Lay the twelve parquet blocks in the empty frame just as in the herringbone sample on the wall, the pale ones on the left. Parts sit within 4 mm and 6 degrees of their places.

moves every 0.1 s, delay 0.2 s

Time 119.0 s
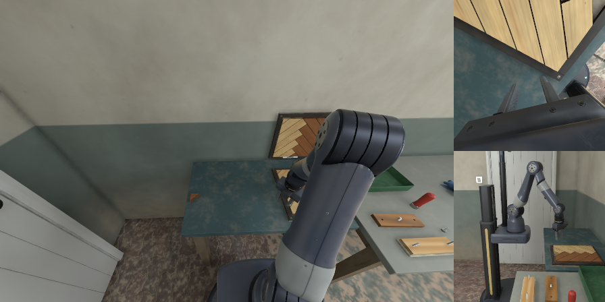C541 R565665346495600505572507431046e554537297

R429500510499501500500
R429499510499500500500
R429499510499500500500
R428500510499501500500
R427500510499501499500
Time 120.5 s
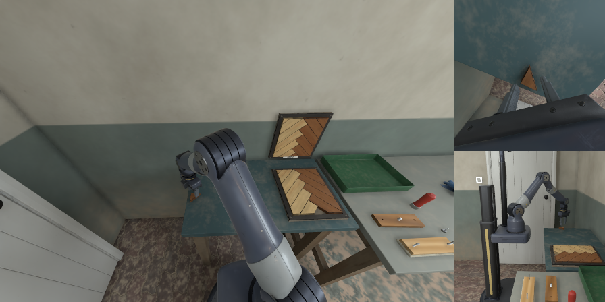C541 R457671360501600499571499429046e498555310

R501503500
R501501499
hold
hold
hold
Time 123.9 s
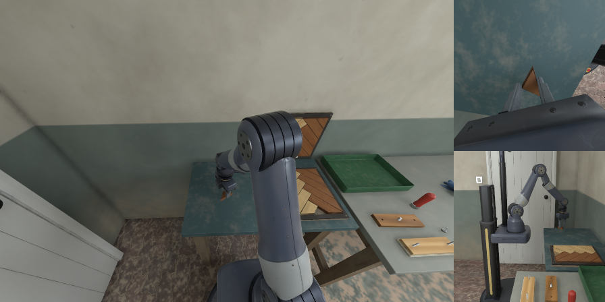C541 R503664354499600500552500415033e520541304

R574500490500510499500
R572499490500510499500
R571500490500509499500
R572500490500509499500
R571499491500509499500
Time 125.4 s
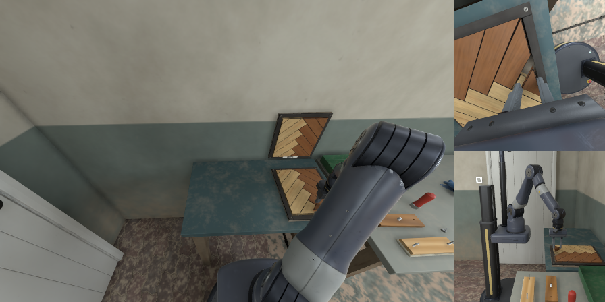C541 R612667339500600500505500400033e574544297

R501503500
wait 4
R499500500
hold
R499500500
hold
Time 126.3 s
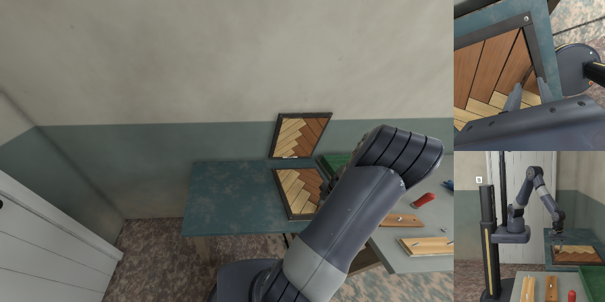C541 R615669339500600500504500400033e577546298

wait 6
R500500499
R500503499
R501505499500501500500
R501505500
R500505500
R499505499
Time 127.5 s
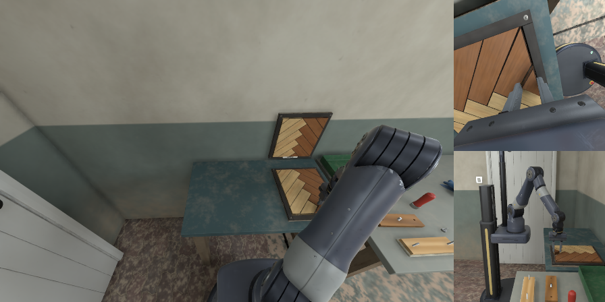C541 R615671339500600500503500400033e578547299

R499505499
R500505500503500500500
R500504500507500500500
R500502499509500500500
R500501499509500500500
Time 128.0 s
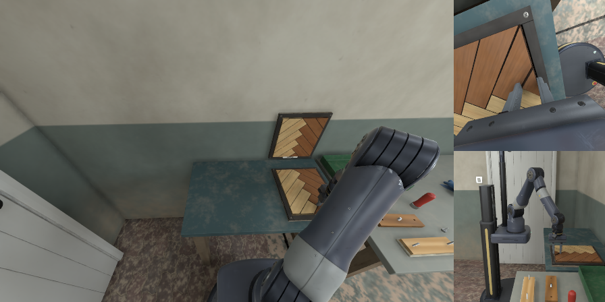C541 R615674339500600503503503400033e579548300

hold
R500500499
hold
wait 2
R499500500500500500511
hold
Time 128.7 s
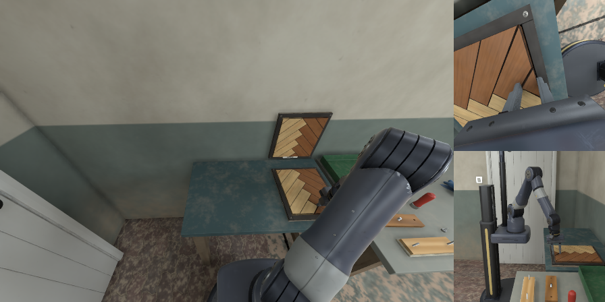C541 R615674338500599512503512401033e580547297

hold
hold
R500493499
R500461500
R500429499500500500540
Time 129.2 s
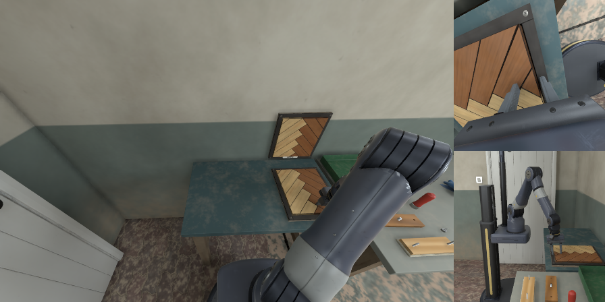C541 R615674338500599512503512401044e580547297

R501425497499500500540
R503442494498500500540
R506464489496500500532
R508484485494500500500
R509495484494500501500
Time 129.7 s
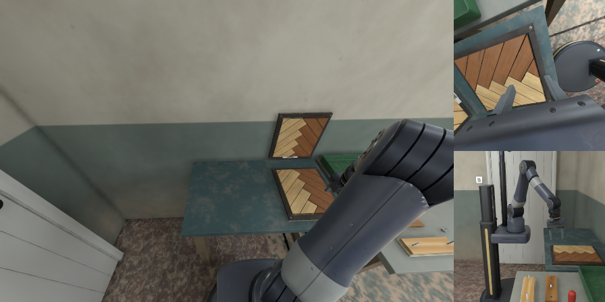C541 R616645337500599511503511401067e567535284

R508499484494500501500
R506500487495500500500
R504500492497500500500
hold
hold
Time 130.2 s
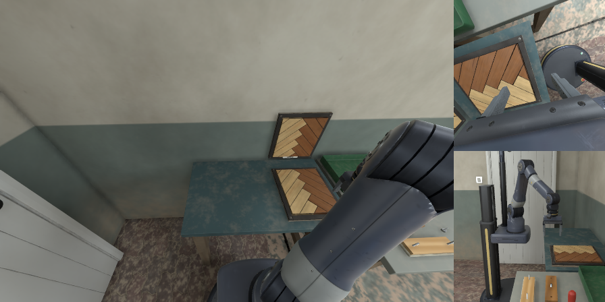C541 R620641330500600501503501400090e567535283

hold
hold
hold
hold
hold
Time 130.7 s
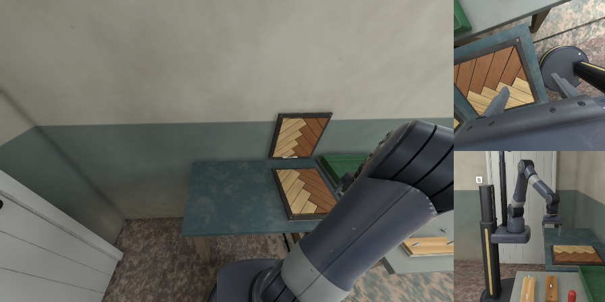C541 R620641329499600500503500400090e567535283

hold
hold
hold
hold
hold
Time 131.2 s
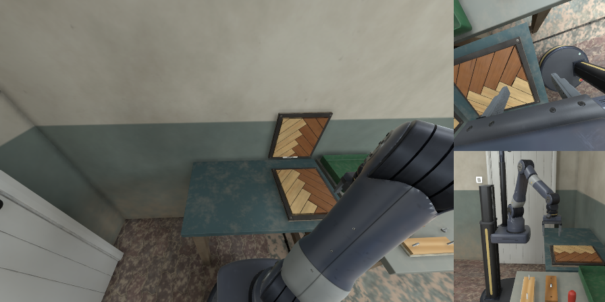C541 R620641329499600500503500400090e567535283

done
